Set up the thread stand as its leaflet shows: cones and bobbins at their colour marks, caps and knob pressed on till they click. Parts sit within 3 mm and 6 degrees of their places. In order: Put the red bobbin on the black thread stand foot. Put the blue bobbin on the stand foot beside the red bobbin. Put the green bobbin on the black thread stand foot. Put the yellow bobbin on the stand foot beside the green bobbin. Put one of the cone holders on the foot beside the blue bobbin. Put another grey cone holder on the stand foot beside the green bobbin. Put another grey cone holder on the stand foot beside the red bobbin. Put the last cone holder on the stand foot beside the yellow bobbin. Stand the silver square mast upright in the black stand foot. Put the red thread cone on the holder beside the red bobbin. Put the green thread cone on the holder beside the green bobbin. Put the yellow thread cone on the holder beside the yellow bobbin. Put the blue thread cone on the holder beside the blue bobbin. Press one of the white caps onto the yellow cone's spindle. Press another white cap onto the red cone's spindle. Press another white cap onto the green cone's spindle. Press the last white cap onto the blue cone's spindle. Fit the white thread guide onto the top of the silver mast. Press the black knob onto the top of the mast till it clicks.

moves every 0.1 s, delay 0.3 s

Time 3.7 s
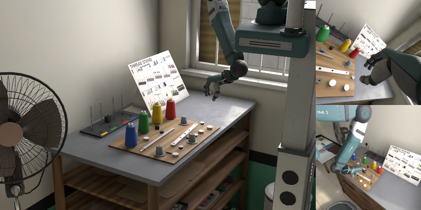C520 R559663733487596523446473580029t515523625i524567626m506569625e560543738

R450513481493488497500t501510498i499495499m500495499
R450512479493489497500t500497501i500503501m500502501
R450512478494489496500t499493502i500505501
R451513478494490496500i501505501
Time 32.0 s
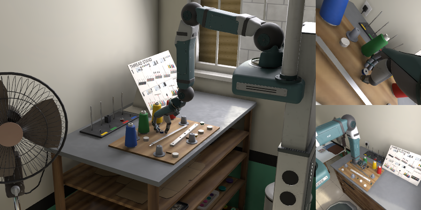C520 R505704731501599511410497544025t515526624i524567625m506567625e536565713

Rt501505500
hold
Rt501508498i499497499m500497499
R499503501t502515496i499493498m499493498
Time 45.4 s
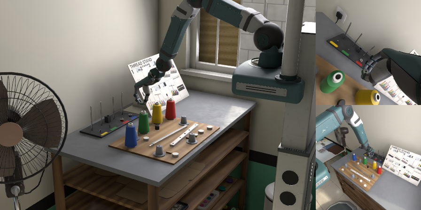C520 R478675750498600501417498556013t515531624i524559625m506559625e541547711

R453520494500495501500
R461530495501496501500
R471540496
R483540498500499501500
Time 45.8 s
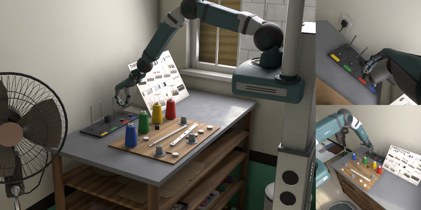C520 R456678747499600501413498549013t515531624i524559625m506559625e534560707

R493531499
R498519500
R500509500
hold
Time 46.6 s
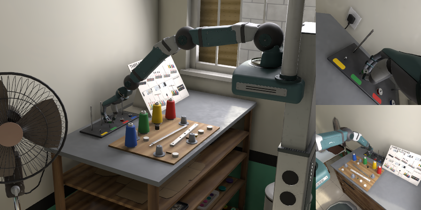C520 R442697745498600501411498545013t515531624i524559625m506559625e531589705

R499508499
R499510499
R499509500
R501510499
R501509500
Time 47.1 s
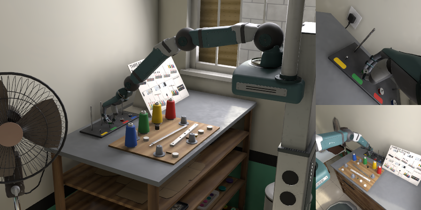C520 R442699745498600501411498545013t515531624i524559625m506559625e531591704

R501506500
hold
hold
Rt501506499i499496499
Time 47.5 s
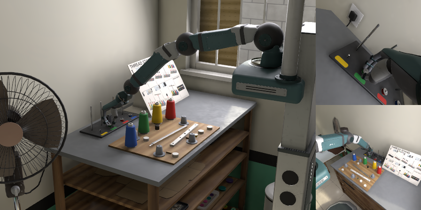C520 R442703745498600501411498545013t515532624i524559625m506560625e531595704

Rt500502500i500499500m500499500
Rt500499500i500501500m500501500
Rt500497500i500503500m500503500
Rt500495500i500504500m500505500
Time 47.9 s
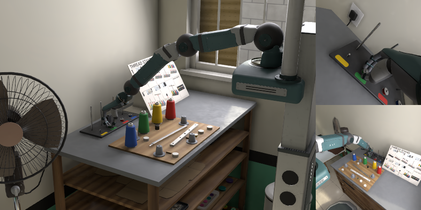C520 R442703745498600501411498545013t515532624i524560625m506560625e531596704

hold
R499500500t500497500m500503500
Rm500503500
hold
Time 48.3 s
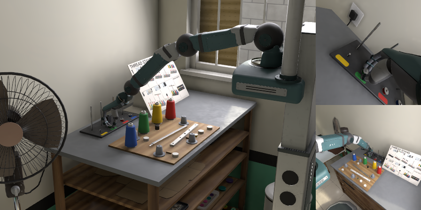C520 R442704745498600501411498545020t515528624i524563625m506563625e531596704

hold
Rm500504501
Rt500498500m500505501
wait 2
Rm501505500
R499498501
R502490502
R506481504t500499500m500505501
R522479510500503500500t500501500
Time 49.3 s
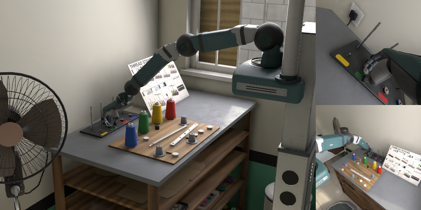C520 R442704745498600501411498545023t515526624i524564626m506564624e531596704

R540484516500506500500i500499499m500499500
R549491518499507500500i500501499m500498500
R553497516499508500500i500502500
R555500509499507500500
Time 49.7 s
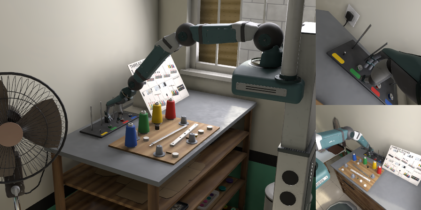C520 R449697748497600501412497548026t515526624i524565626m507569625e531585706

R556500501499506500500
R556500493499505500500i499501500
R555500487499505500500
R553500481499504500500
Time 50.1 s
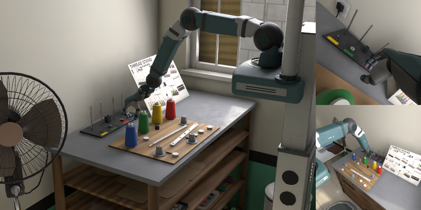C520 R471695753496600501418497557025t515526624i524566625m507567625e536570713

R551500478499504500500
R551500476499503500500
R550501475499503500500
R550501475499503500500
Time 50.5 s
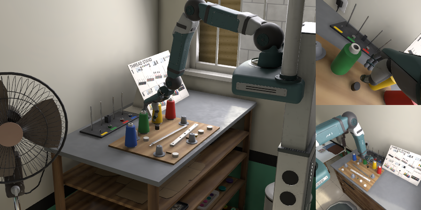C520 R494695746496600500422496563025t515526624i523567625m507567625e540560716

R550501474499504500500
R550501474499504500500
R549501475499504500500
R549502475499505500500
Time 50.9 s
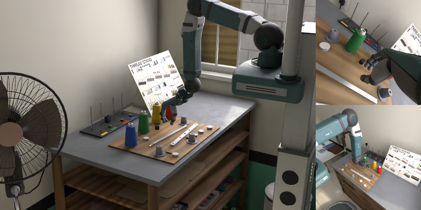C520 R516695735495600500426496567025t515526624i523567625m507567625e543556718

R546503476499505500500
R535507482499504500500
R522510489500503500500
R511507495
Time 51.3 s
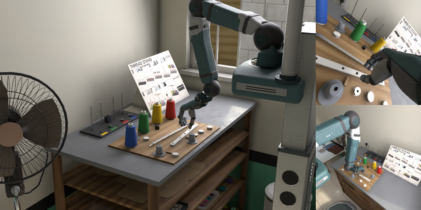C520 R537695724494600499431497572025t515526624i523567625m507567625e545558721

hold
hold
hold
hold
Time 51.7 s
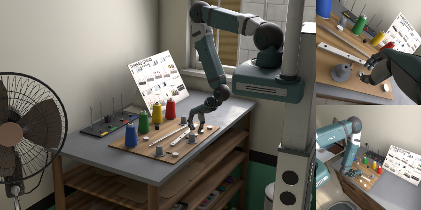C520 R545698720494600499433496574025t515526624i523567625m507567625e546565725

R500507500
R501513500
R501515500
R501513500
R501508500
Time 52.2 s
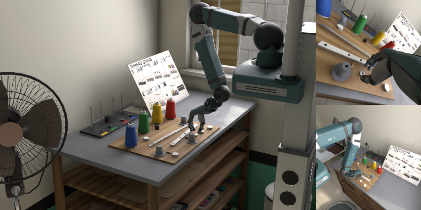C520 R545700720494600499433496574025t515526624i523567625m507567625e546566725

hold
hold
Rt500504500i500496500m500496500
hold
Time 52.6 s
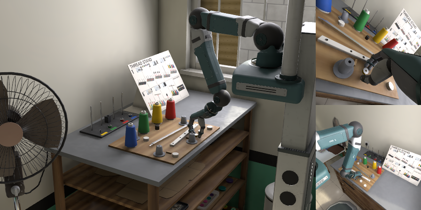C520 R545704720494600499433497574026t515526624i523567625m507567625e546572726

Rt500504500i500496500m500495500
Rt500505500i500496500m500496500
hold
R499501501t500504499i500499500
Rt501514496i499495498m499494498
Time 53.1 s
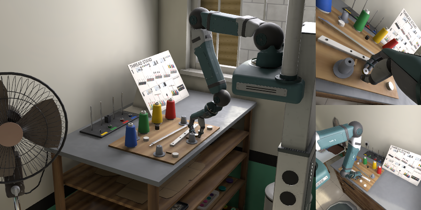C520 R545704720494600499433497574020t515528624i523563625m507563625e546572726

Rt502521493i499491497m499491496
Ri499491497
Rt501517494m500492496
Rt501516495
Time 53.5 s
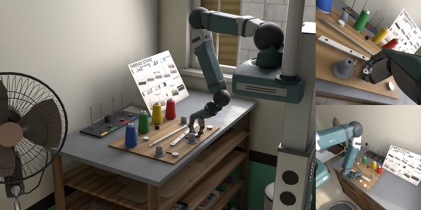C520 R545704720494600499433497574014t516531624i523561625m506560625e546572726

Rt500515495
Rt500514495m500493497
R500498500t500512496i498493498m500494498
R499490500
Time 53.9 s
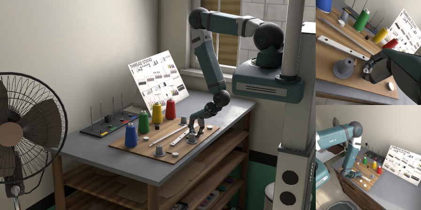C520 R545705720494600499433497574011t516533624i524560625m506559624e546572726

R496480499500499500500t500512497i499494498
R483471496500495500500t500511497
R469469492500491500500i499495498m499495497
R456479488500488500500t500510497m499495498
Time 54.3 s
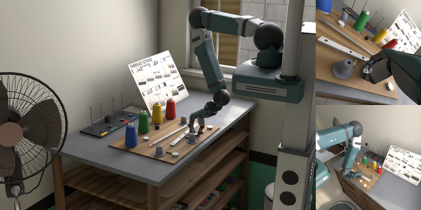C520 R545703720494600499433497574012t516532624i523560625m507559625e546570725

R449491486499487500500t500509497i499496499m500496498
R445497485499487500500t501510497i499495499
R444498485500488500500t501511497m500495498
R444498487500489500500i499494498
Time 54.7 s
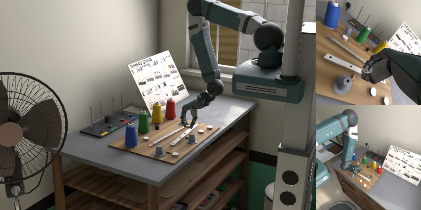C520 R533692717494600499425496566012t515532624i523560625m506559624e542555716

R444499489500491500500
R444499493500493501500
R443498497500494501500t500510497i499495498
R444498501500496500500
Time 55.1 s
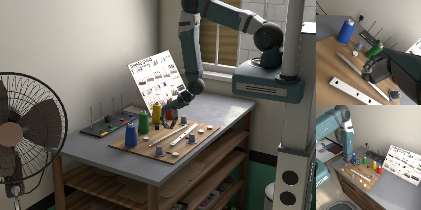C520 R510691712495600497414497551012t515532624i523560625m507559625e535551703

R445499505500497500500
R445498510500498501500t501511497
R445498514500499501500
R447498518t501512497
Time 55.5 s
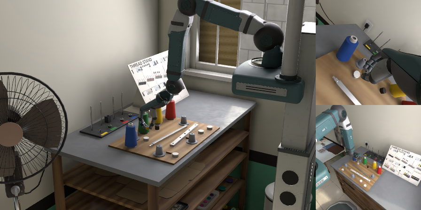C520 R486691711496600497410497543012t515532624i523560625m506559625e532553697

R449499520
R449499522
R449500524
R451505524t500510497
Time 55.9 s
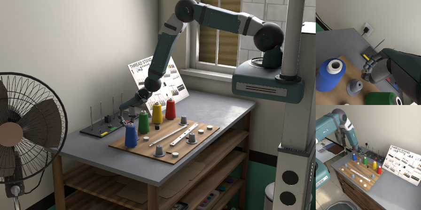C520 R462690716496600496409497542012t515532624i523560625m506559625e529560696

R456511522500501501500t500509497
R471517515
R487519507i500496499
R497513503t500510497i499495499
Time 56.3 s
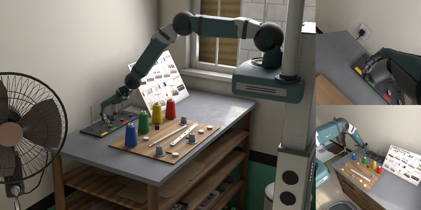C520 R440691726496600497409498542012t515532624i523560625m506559625e527575697

Rt500511497
R500501501
Rt500510497
hold
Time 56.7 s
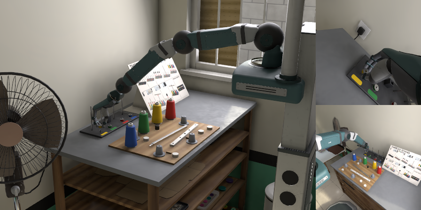C520 R432697729496600496409498542012t515532624i524560625m506559625e527592697

hold
R499504501t500508498m500496498
R499509501
R500511501i500496498
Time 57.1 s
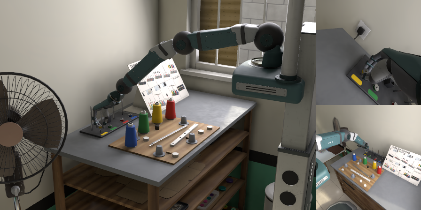C520 R432697729495600497410497543012t515532624i523560625m506559625e528592697

R500510500
R500510500
R500510500t500511497i499495499m499495498
Rt501512497
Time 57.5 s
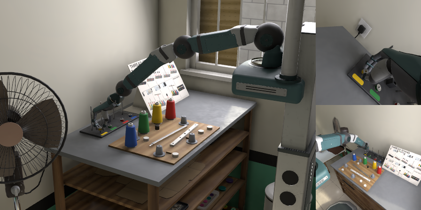C520 R432701730495600497410497543013t515531624i524560625m507559624e528596697

Rt501513496i499494498m500494498
Rm500494498
Rt500511497i499494498
Rt500508498i499496499m500496498
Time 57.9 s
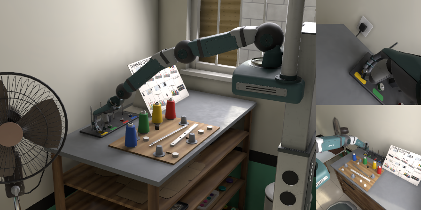C520 R432704730495600497410497543012t515532624i524560625m506559624e529601696

Rt500503500i500499500m500499500
Rt500499500i500501500m500501500
Rt500497500i500503500m500503500
Rt500495500i500505500m500505500
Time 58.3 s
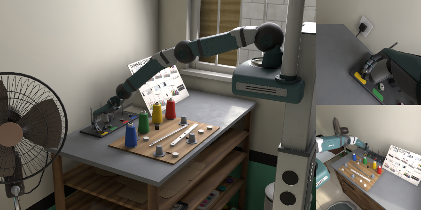C520 R432704730495600497410497543012t515532624i524560625m507559625e529601696

Rt500496500m500504500
Rt500496500m500504500
Rt500496500m500504500
R499501500
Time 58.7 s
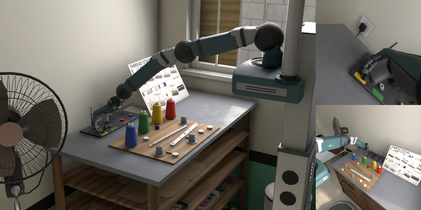C520 R432704730495600497410497543018t515530624i524564625m506562625e529601696

Rm500505501
hold
Rt499497501m501505501
Rm501505501
Rt499496501
Rm501506501
R499500500
R502493499501498500500
R508485498503497499500t498491500i500504500m501511500
R522479495505493499500t499496500i500505500m501510500
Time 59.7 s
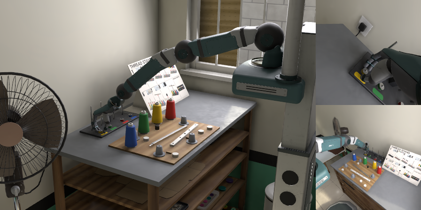C520 R432704730495600496410497543022t516528624i524565625m506564625e529601697

R537479492508491498500t500499500m500504500
R546481489510489498500t501502500m499498500
R549486489510488497500m499496500
R550489489511488497500i499500500
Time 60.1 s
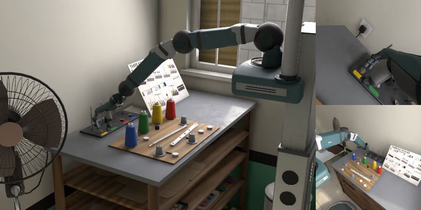C520 R437699729495600500408496539035t514521624i524569625m507574625e527587698

R551491489511488497500m500498500
R551493489511489497500
R551493489510489497500
R551494489511489497500
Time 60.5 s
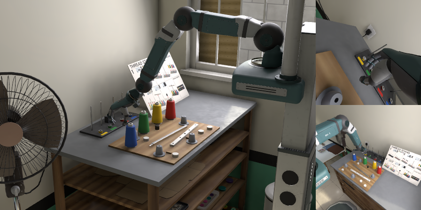C520 R457692725496599515403493522033t515523624i524570625m506572625e528565698

R552494489511490497500
R552496490511490497500
R552499490511490497500
R550506491510491497500
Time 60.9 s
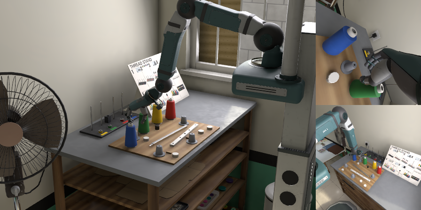C520 R479689721496595530400494505033t515523624i523570625m506571625e531554698

R545512492509493498500
R530517495506495499500
R515517498503497499500
R506511500501499499500
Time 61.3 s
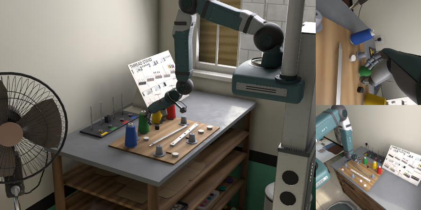C520 R500688716494589544401498490033t515523624i523570625m506571625e533552699

R502504500
hold
hold
R500498501
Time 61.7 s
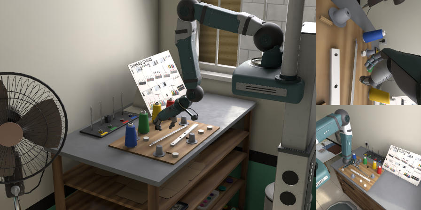C520 R509694715493587549401500485033t515523624i523570625m506571625e531559701

R500493501e501493500
R500485500e500485500
R500477500e500478500
R500473500e501473499
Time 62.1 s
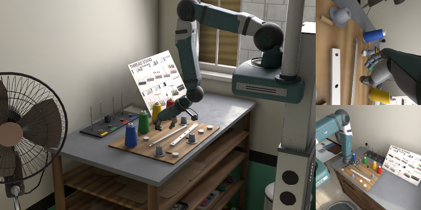C520 R509694715493587549401500485033t515523624i523570625m506571625e531559701

R500476500e501476500
R500478500e500479500
R500478500e500478500
R500479500e500479500
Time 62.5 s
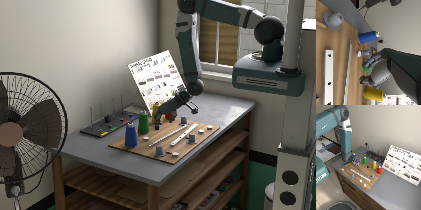C520 R509685715493587549401500485033t515523624i523570625m506571625e532550701

R501480500e500480500
R500481500e500482500
R500486500e499487501
Re498494501
